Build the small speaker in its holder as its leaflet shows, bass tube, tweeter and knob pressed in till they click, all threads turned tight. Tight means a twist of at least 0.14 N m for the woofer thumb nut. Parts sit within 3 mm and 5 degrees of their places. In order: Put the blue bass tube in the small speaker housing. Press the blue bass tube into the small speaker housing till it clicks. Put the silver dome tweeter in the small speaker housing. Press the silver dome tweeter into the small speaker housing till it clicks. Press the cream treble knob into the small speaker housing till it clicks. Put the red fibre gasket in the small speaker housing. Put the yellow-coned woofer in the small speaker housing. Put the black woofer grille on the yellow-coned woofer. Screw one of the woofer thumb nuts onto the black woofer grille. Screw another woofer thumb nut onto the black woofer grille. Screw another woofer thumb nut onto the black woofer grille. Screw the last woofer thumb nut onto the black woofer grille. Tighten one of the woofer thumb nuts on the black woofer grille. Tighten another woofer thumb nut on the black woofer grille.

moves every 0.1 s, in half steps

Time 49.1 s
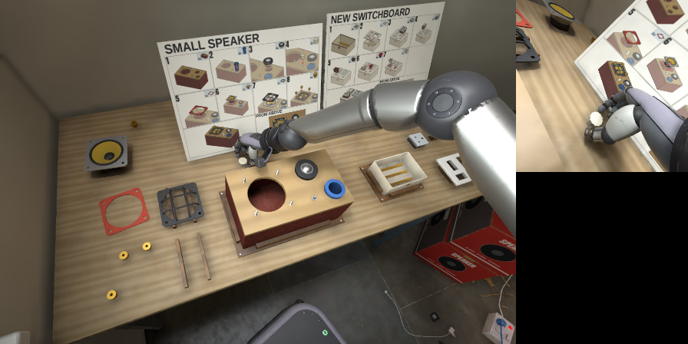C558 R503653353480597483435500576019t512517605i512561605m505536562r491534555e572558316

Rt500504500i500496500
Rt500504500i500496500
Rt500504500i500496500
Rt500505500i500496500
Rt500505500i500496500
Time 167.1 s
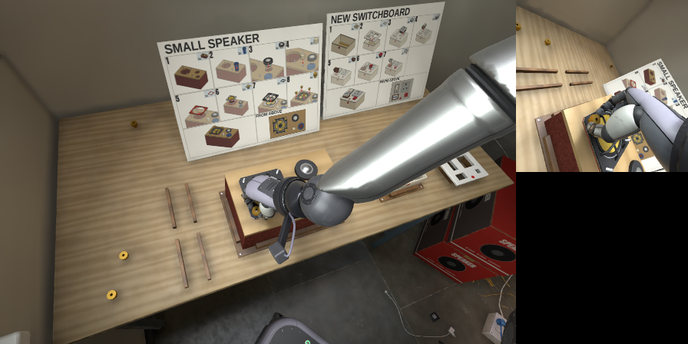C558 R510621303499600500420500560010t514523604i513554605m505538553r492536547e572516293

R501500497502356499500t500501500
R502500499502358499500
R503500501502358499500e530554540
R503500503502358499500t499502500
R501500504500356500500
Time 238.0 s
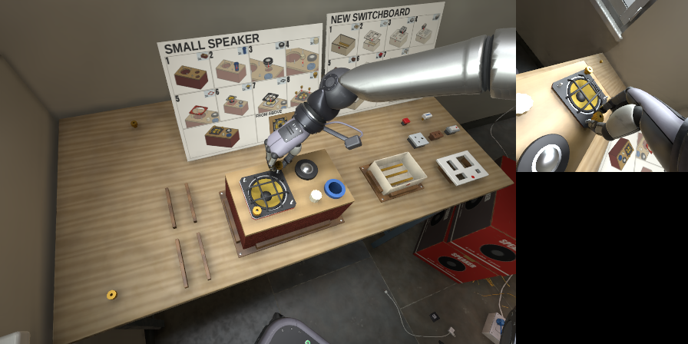C558 R522619328500600500410500457004t513527604i513550605m506538553r492535547e589532304

hold
R501486497
hold
hold
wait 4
R499500498
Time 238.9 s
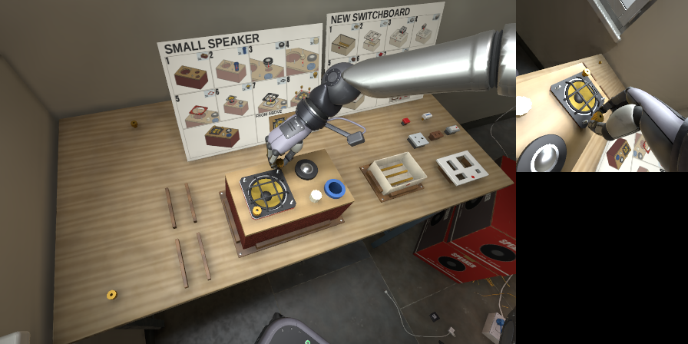C558 R523617328500600500410500457004t513527604i513550605m506538553r492535547e590531303

R501504497
R501506497
R501508496
R502508495
R503508497
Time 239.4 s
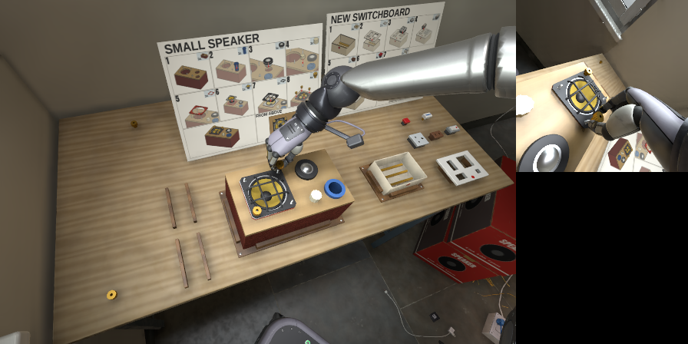C558 R523618328500600500410500457004t513527604i513550605m506538553r492535547e590532304

R503508497
R501510497
R499512498
R499514498
R499514498
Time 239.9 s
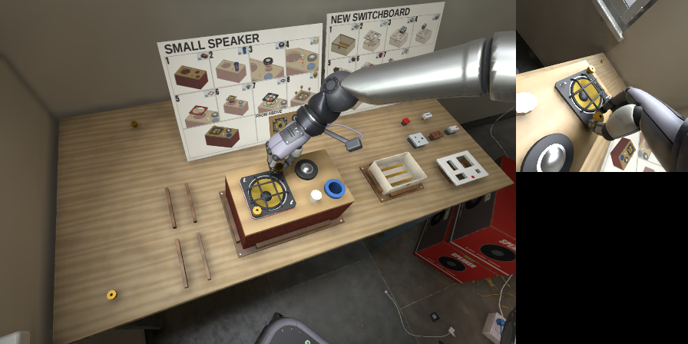C558 R523621328500600499410500457003t513528603i513549604m506538553r492535547e590533304

R499514498
R499510498t501508498i501492497r500501500
Rt501503499i500496499
Rt501502500i500497500
Rm500500501r500500501
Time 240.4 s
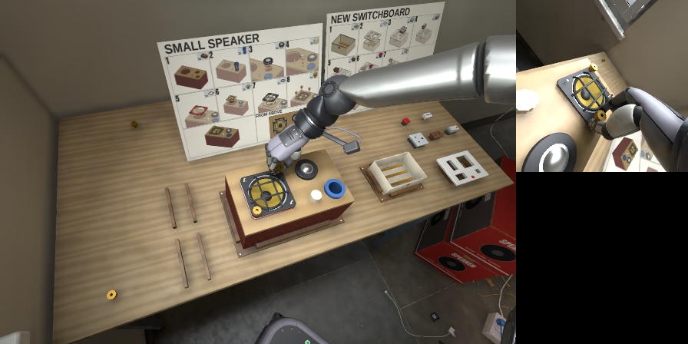C558 R523623328500600500410500457003t514528604i513548605m506538553r492536547e590534305

Rt500501500i500497499
Rm500499502r500499502
Ri500498499m499499503r500499502
Rr500499502
R499498498501508502500i500498500
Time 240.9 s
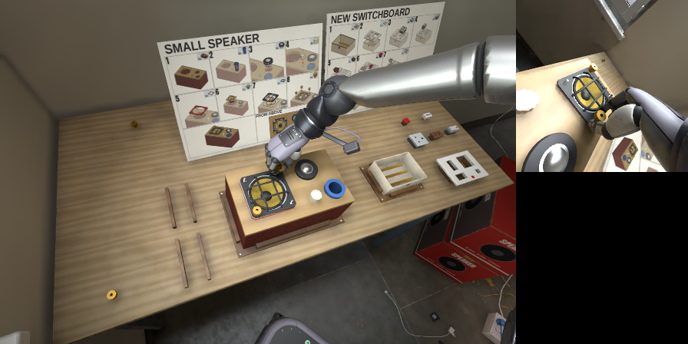C558 R523623328500600500410500457002t514528604i513549605m505537556r492535550e590534305

R499498496503544501500t500501500i500499500m500500502r500499502
R499498496502586499500t499500500
R499498496500618500500m500500502r500500502
R501498496500632500500i500499500m500500502
R501498496500636500500r500500502
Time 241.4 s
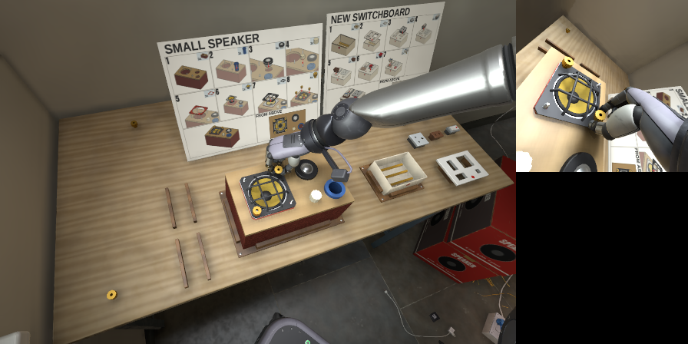C558 R523623327500600499402500521003t513527604i513548605m505537559r492535552e590527300

R501498497502638499500e429440464
R500498500502638499500m500500501
R500498500502638499500
R502500499501638497500m500500501e369468456
R499500498501638497500
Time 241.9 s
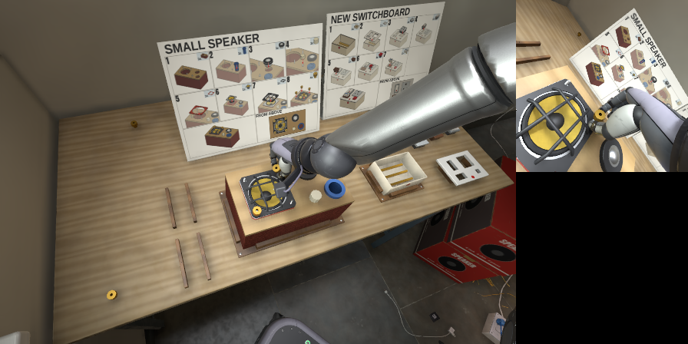C558 R522623328500600500464500593003t513527604i513548605m505537560r492534554e571516292

R499500498502638499500i500501500r500500501e377498460
R497500499502638499500i500503500
R499500496500638500500
R496500495498638501500
R498500494498638501500t500499500i500502500m500500502r500500501
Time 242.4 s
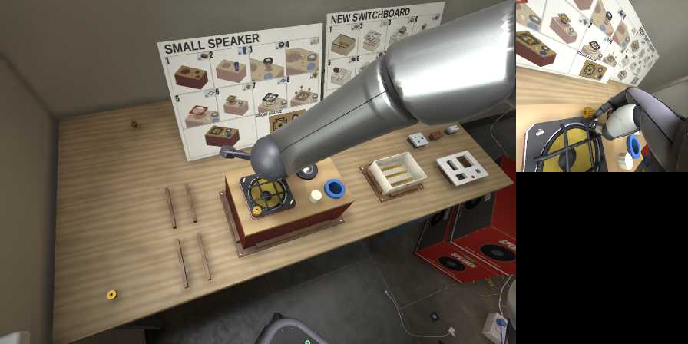C558 R522623329500600501557499582004t513527604i513551605m505537561r492534554e551518288

R497502492497630499500
R497500492497592499500
R498500494t500499501
hold
Rt500497501
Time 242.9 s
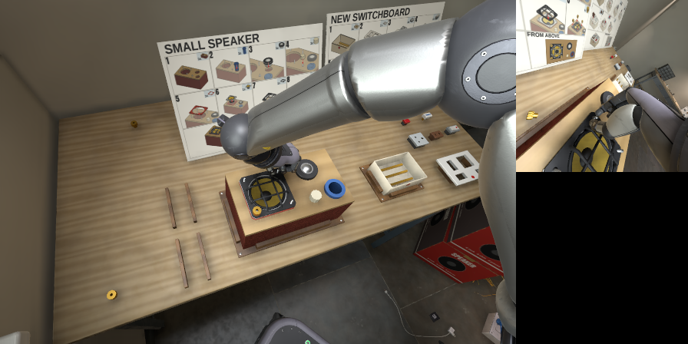C558 R522623328500600500590500544002t513529604i513552605m505537563r492534555e547525291

Rt500496501
R499498498
Rt500493501i499502500
R501494497t500489501i499505500
R503488497t500488501
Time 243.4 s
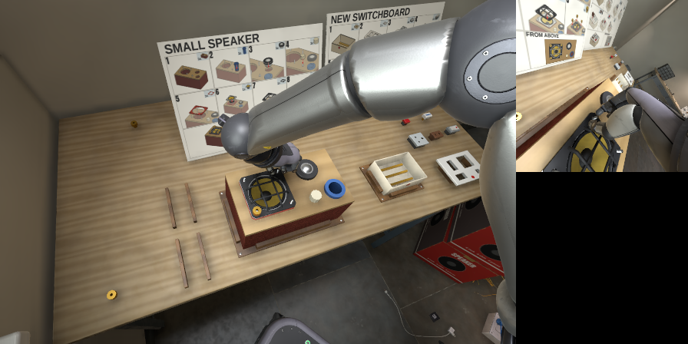C558 R523623328501600500590500544007t513527604i513555605m505537563r492534555e547525291

R502488495501494502500t500488501
R501490496501484502500t499489501i500501500
R500494494500482500500t498490501
Rt498490501
Rt497490501
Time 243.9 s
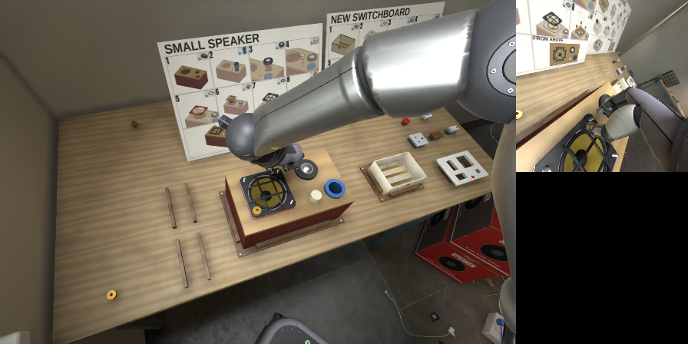C558 R523621328500600500586500551012t515522604i513556605m505537563r492534555e549523291

hold
R496500495500498500500t496491501
hold
R496500495500486500500t495491501
R499500496500446500500
R499500496500406500500
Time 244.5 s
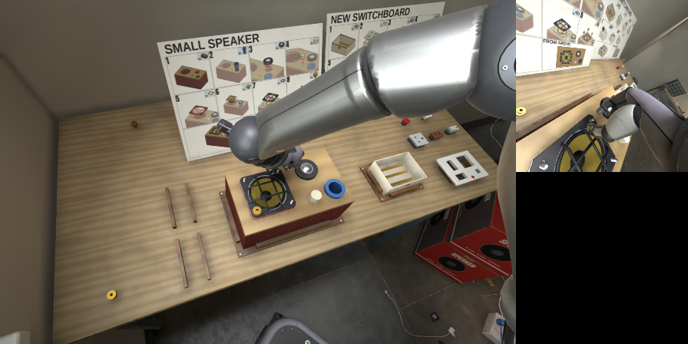C558 R523621329500600500577500564012t513522604i513556605m505537563r492534555e549522290

R500500494500376500500t496491501
R500500494500364500500e546456479
R498500494500360500500
R502500493499360498500t499498500e579476505
R503502490497358499500t498499500
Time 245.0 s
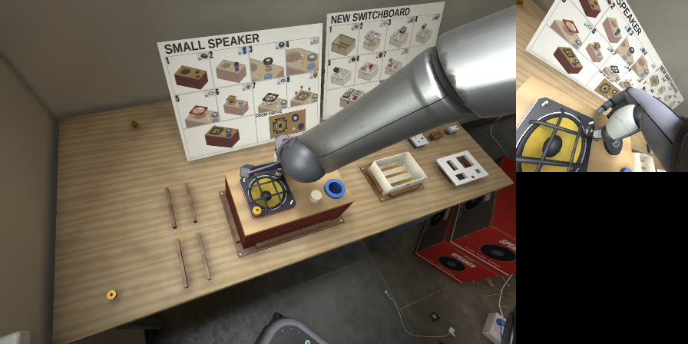C558 R522621329500600501493499600017t512518605i513556605m505537563r492534555e559514287

R504502488497358499500t498500499
R503502490500358500500
R503502490500358500500t499499500
R502500495500360500500t501503500
R501500497502360499500t502504500
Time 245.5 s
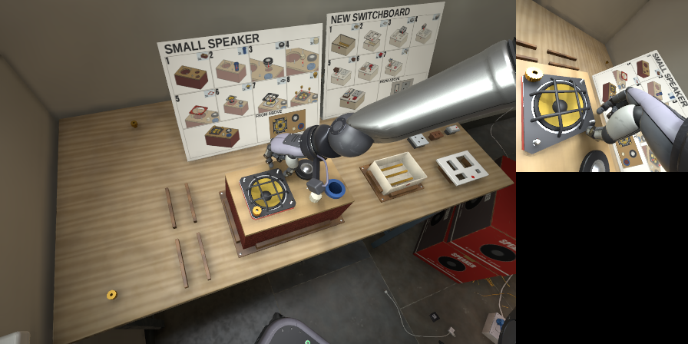C558 R522621328500600499412500548015t511519605i513556605m505537563r492534555e583519295

R502500499502360499500t502504500e558564541
R504500499502362499500
R504500499500362500500
R502500499500362500500
R502500499498362501500e449564540
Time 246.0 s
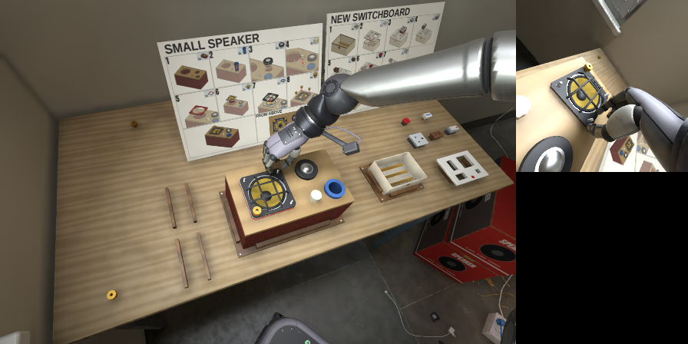C558 R522621329500600501412500453011t512522605i512555605m505537563r492534555e589532304

R503500497497362499500
R502498493497362499500
R500498494500360500500
R498498494498360501500
R498498494497374499500
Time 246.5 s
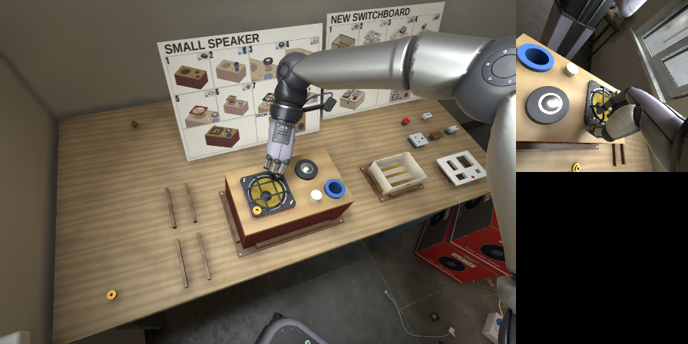C558 R523621328500600501491501400012t513522605i513556605m505537563r492534555e572541309

R498498494497414499500
hold
R501498496500484500500
R503498497
hold
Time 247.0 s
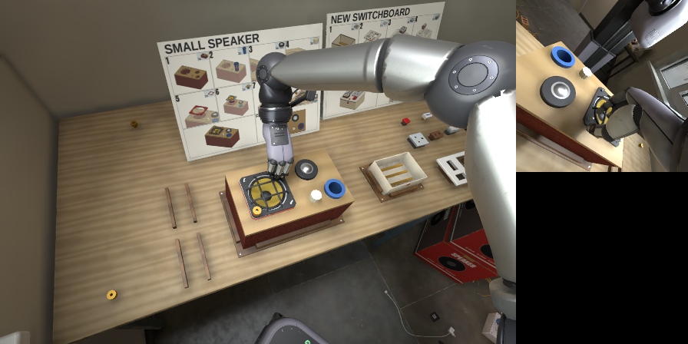C558 R523621328500600500519500402012t513522605i513556605m505537563r492534555e564543308

Rt500502500i500500501
Ri500499500
Rt501508498i501494498m500500499r500500499
Rt501514496i502487496m500500497r500500497
Rt501517495i502484495
Rt499495502i498505502m500499500r500499500
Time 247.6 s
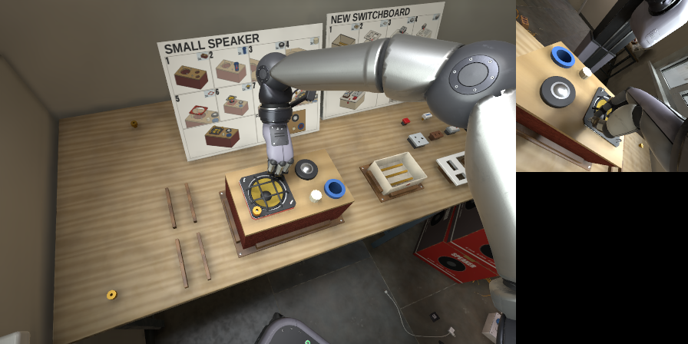C558 R523621328500600500519500402000t513535602i514544602m505537560r492534553e564543308

Rt499494502i498507502m500500502r500499502
R499498498500530500500t500493502i499507502r500500503
R499498498500570500500t500497501
R502498499500604500500i500501501
R502498499500622500500
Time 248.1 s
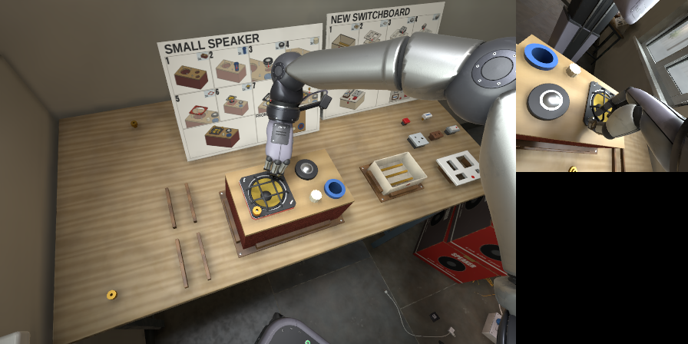C558 R523621328500600500480500402005t513527605i513552605m505537562r492534556e570542309

R501498497500628500500e597470492
R499498496500630500500
R499498496498630501500
R499498496499630503500
R501498497499630503500
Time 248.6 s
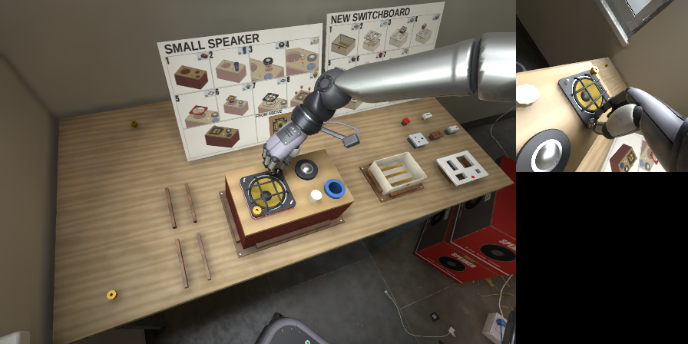C558 R523621328500600500410500456005t513527605i513552605m505537562r492534556e588535306

R501498497501630502500
R502498499500630500500
R502498499500630500500
R503498501502630499500
R503498501502630499500e422442461
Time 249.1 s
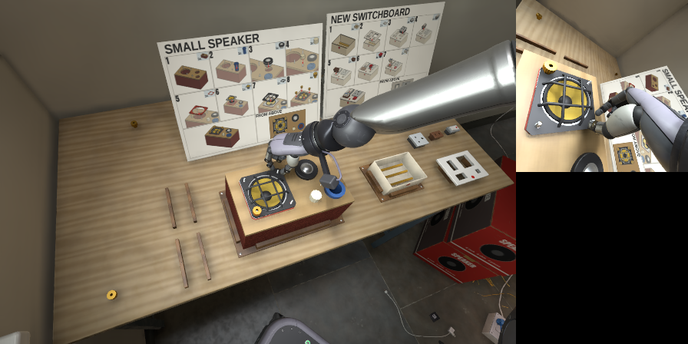C558 R523621328500600499411500546005t513527605i513552605m505537562r492534556e588522297

R503498501502632499500
R504500499501632497500e382458456
R503500497501630497500
R503500497501628497500
R501500496502600499500
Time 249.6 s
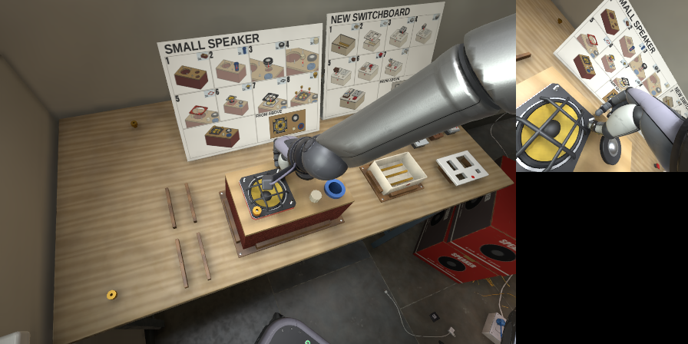C558 R523621328500600500483500598005t513527605i513552605m505537562r492534556e564513288

R498500494502560499500
hold
R501500497500508500500
hold
hold
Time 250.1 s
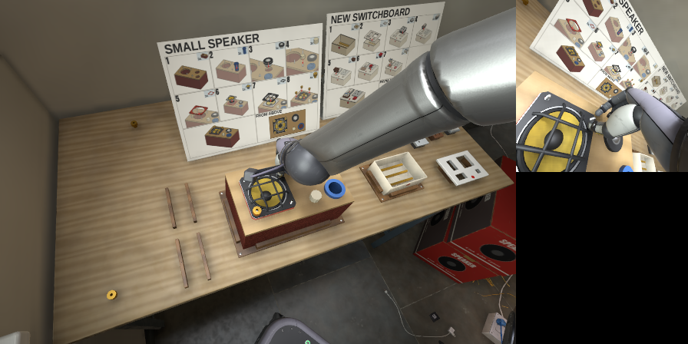C558 R523621328500600500501500600005t513527605i513552605m505537562r492534556e555513284

R497498499500540500500e480508497
R497498499500582500500
R497498497500614500500
R498500494500626500500
R499500492497630499500
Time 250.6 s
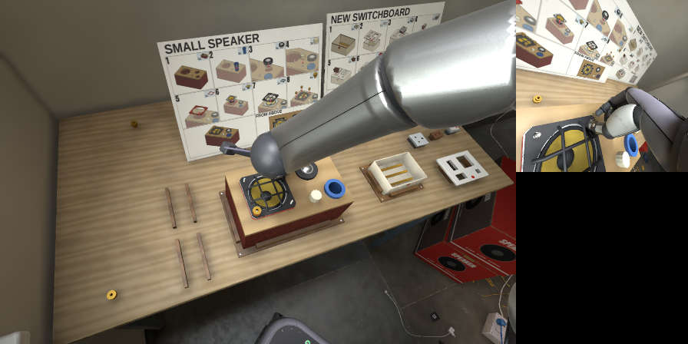C558 R523621329500600501559499581005t513527605i513552605m505537562r492534556e549517284

R501500491497624499500
R499500492497588499500
R500500494498548501500
hold
hold
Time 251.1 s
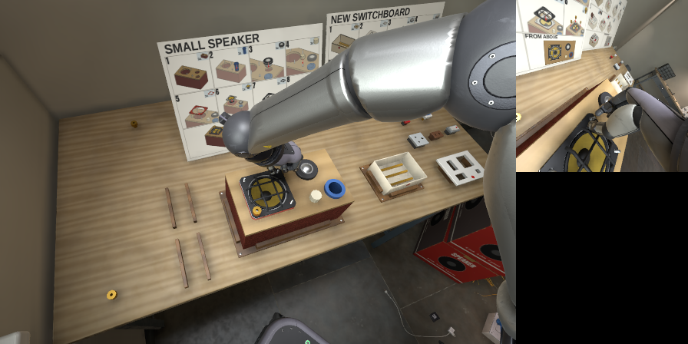C558 R523621328500600500590500544005t513527605i513552605m505537562r492534556e546523289

hold
hold
R499498498502456499500t500495500i499505500
R499498498502410499500e516462475
R501496497502376499500
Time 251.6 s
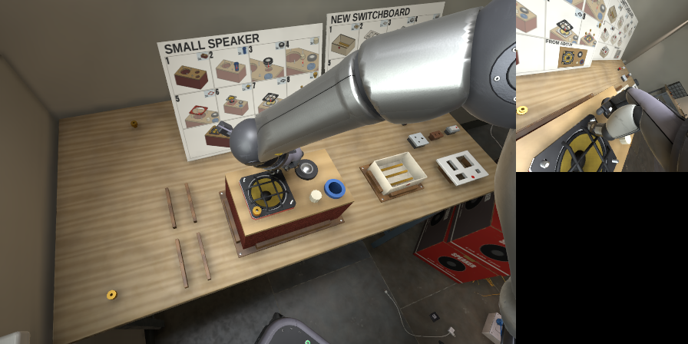C558 R523621329500600501574500567009t513525604i512556605m505537562r492534556e547521287

R501496496500362500500
R501498496500360500500
R500500494497362499500
R501500491497362499500
R501500491497360499500e627500551
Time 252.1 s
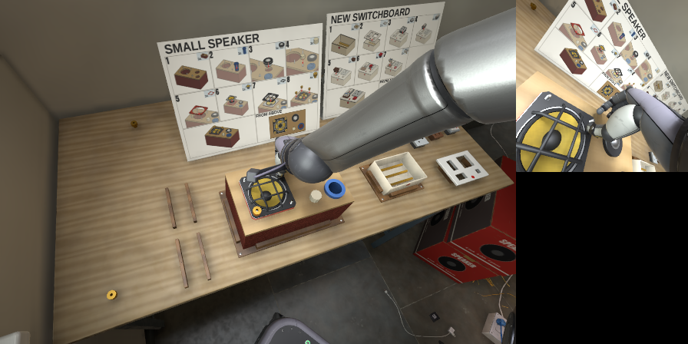C558 R523621329500600500485500599013t513522605i512557606m505537562r492534556e556513284

R500500494500358500500e654520565
R501500496500358500500
R501500496503358501500
R499500498503358501500
R499500498503356501500
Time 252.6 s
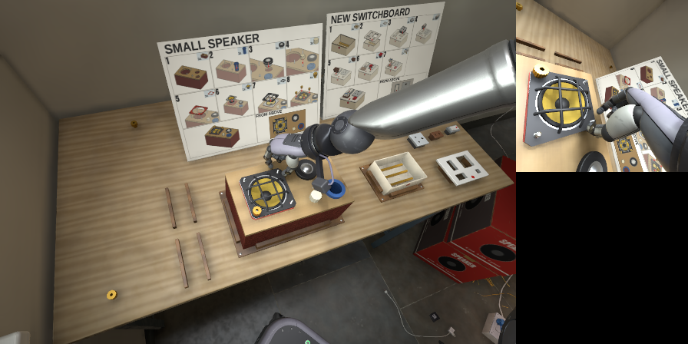C558 R522621328500600499408500540012t513522605i512557606m505537562r492534556e585520296

R502500499502358499500e561580546
R503500501502358499500
R503500501500358500500e493576545
R502498499500358500500
R503498497497358499500
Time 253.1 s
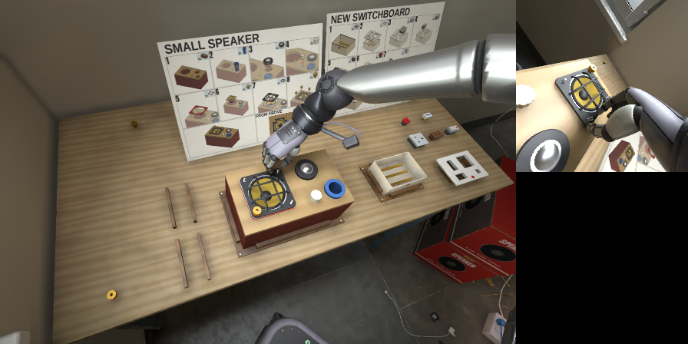C558 R522621329500600501418501443012t513522605i513555605m505537562r492534556e590535305

R504500492497358499500
R500498494498358501500i500502500
R498498494498358501500
R498498494497364499500
R498498494497398499500
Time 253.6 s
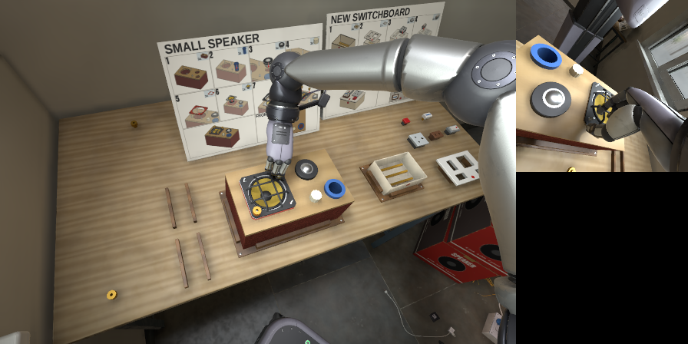C558 R523621328500600500502500400012t513522605i513556605m505537562r492534556e570543309

hold
hold
hold
hold
Ri500501501
Rt500505500i500497501
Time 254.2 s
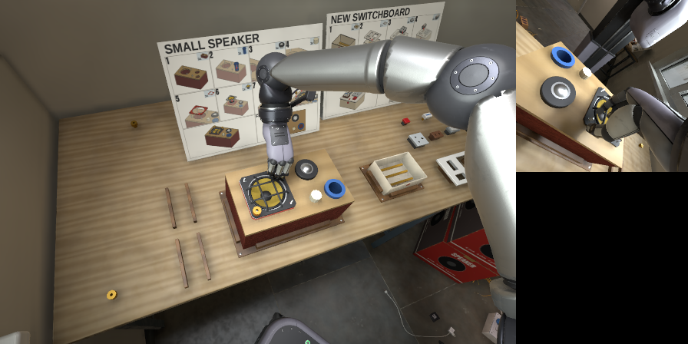C558 R523621328500600499519499402012t513522605i513556605m505537562r492534556e565544309

Ri500496501
Rt500507499i500495499r500500499
Rt500502500i500498500r500499500
R501498497502520499500
R501498497502562499500i500501500
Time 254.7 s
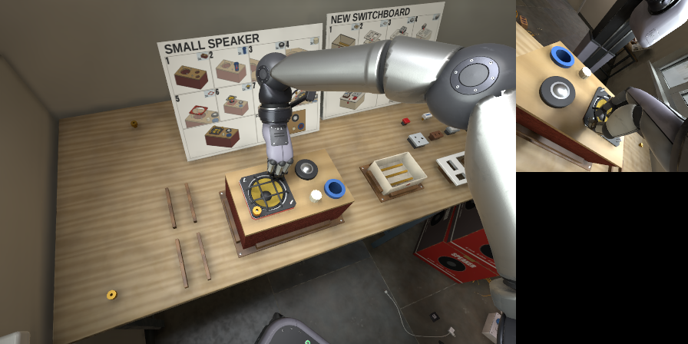C558 R522621328500600500516500401005t513527605i513552606m505537562r492533556e565544309

R502498499500602500500
R502498499501628502500r500501500
R502498499501638502500e608474492
R501498496499642503500
R499498496498642501500
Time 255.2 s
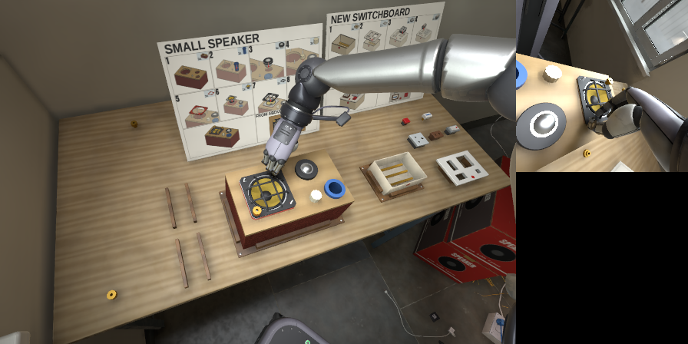C558 R523622328501600501438501422005t513527605i513552605m505537562r492534556e584540308

R499498496498642501500
R499498496498642501500
R499498498499644503500
R500498500501644502500
R503498501503644501500
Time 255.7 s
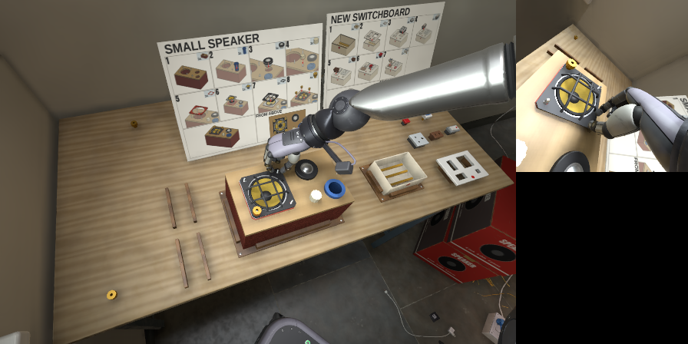C558 R522622328500600499401500511005t513527605i513552605m505537562r492534556e591527300

R503498501502642499500e403422450
R504498501502642499500
R504500501501640497500
R504500499501636497500e335462426
R501500497503632497500
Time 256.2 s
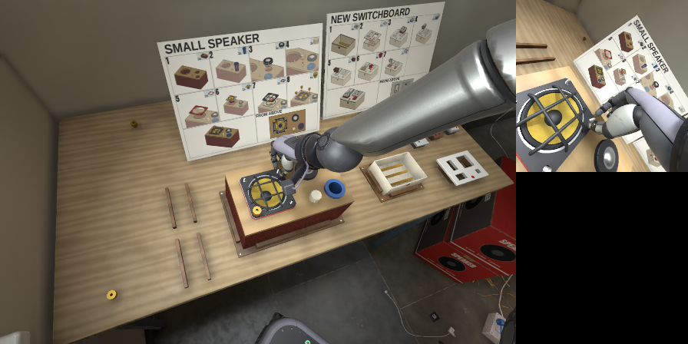C558 R523621328500600499456501590005t513527605i513552605m505537562r492534556e566513288

R499500496504624499500e359498428
R495498498504618501500e410514463
R496500495501622502500
R500502494498630501500
R501502491496636501500
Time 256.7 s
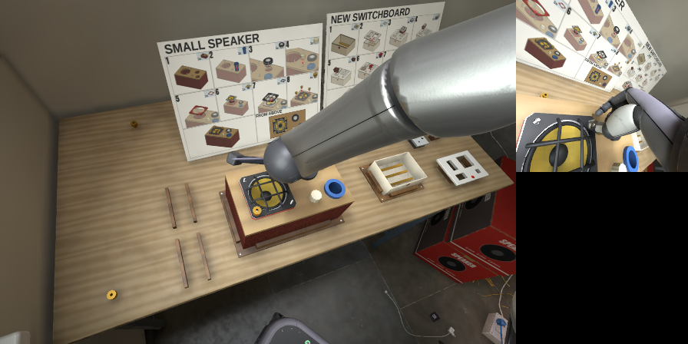C558 R523621329499600502542499591005t513527605i513552605m505537562r492534556e547515281

R498502490496638499500
R498500490497610499500
R498500490497566499500
hold
hold
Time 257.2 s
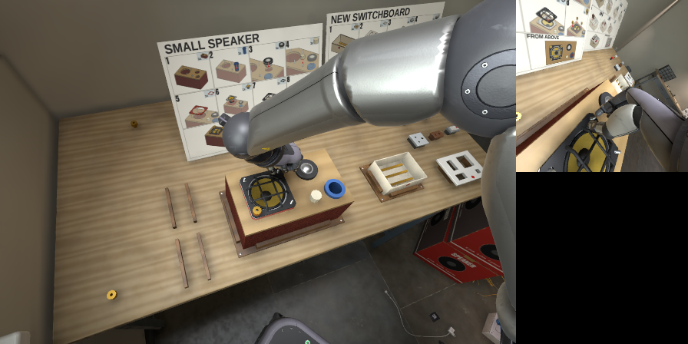C558 R523622328500600500590500545005t513527605i513552605m505537562r492534556e543523287

hold
hold
R500498500500456500500t500495500i500505500e505480483
R500498500500410500500
R500496500502376499500
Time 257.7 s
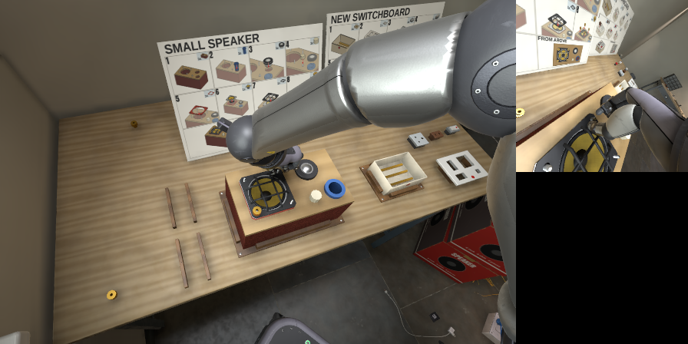C558 R523622329500600500580500560009t513525605i513555605m505537562r492534556e544521285

R501496496500364500500t499496500
R500498494500368500500
R500500494498374501500t500499500
R502500493497380499500e574480522
R502500493497378499500
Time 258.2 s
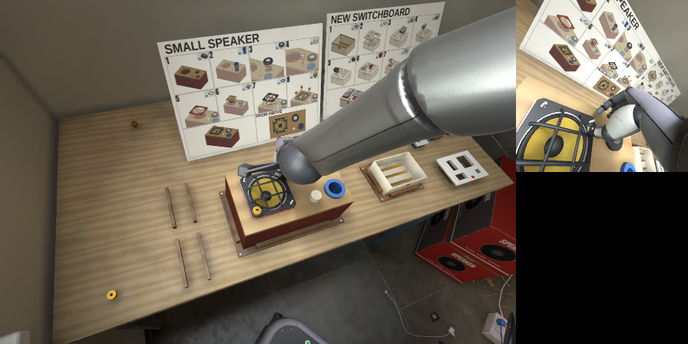C558 R523621329500600500501500600013t513521605i513557605m505537562r492534556e551513281

R500500494500372500500
R501500496501366502500
R499500496501360502500t499499500
R499498496503358501500
R499500498503358501500
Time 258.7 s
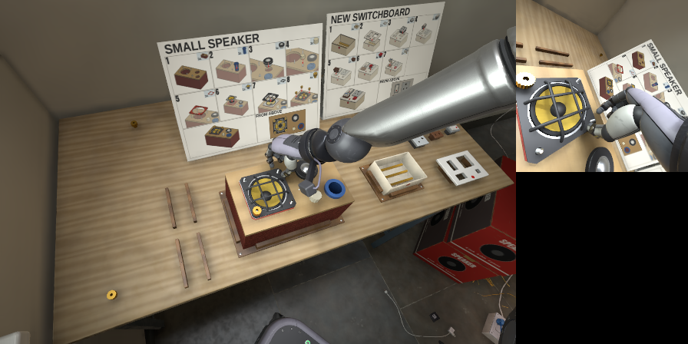C558 R523621328500600499419500559012t513522605i513557605m505537562r492534556e581518295

R500500500503358501500e586580549
R503500501502358499500
R500498500500358500500
R502498499500358500500
R504498499500358500500
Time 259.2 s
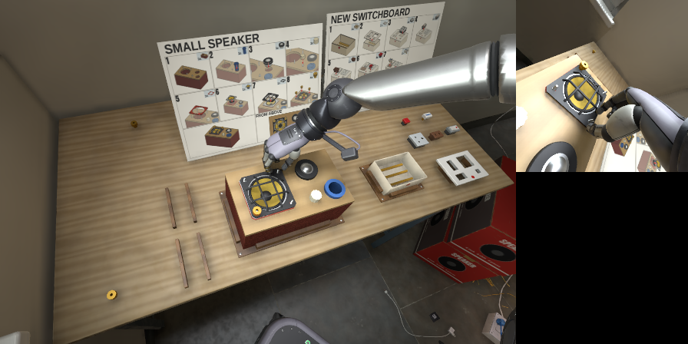C558 R522621328500600501407500463012t512522605i513555605m505537562r492534556e591534305

R505500496500358500500
R504500492497358499500
R498498494497358499500i499502500
R498500494497358499500i499501500
R498500494497374499500
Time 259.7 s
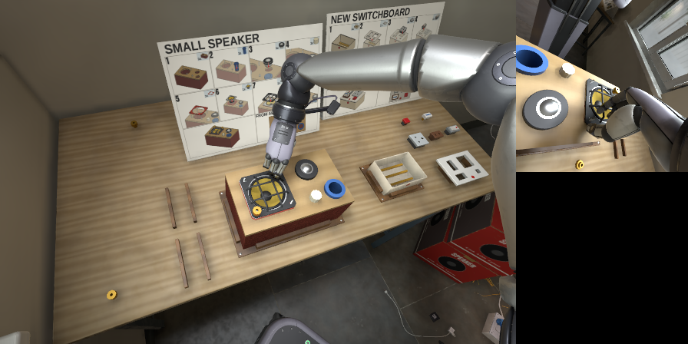C558 R523622328500600501482501402013t512522605i513557605m505537562r492534556e573543309

R498498494498416501500
hold
Ri500501500
hold
Ri500502501
